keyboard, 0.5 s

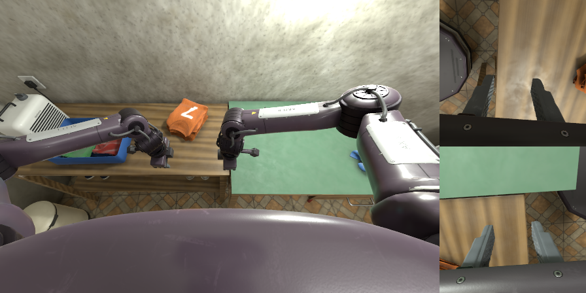R 38 647 293, 0 99 14, -1 14 -99, 46. L -223 646 302, 0 99 14, 1 -14 99, 46. Base. Head 0 60. Camera 778, 0 87 50, 100 0 0

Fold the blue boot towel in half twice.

B -11 -135 0.4
